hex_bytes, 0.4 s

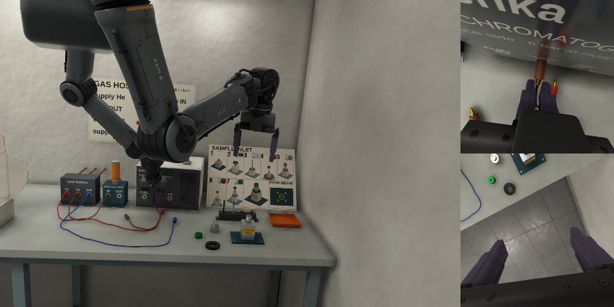R 85 203 942, -2 100 8, 98 4 -19, 94. L -276 518 1327, -1 91 40, 100 0 2, 10. Base. Camera 1373, 2 21 98, 100 -8 0

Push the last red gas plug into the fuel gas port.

8008008008008008000007FB8117548017F5801BEB7FE7FD800
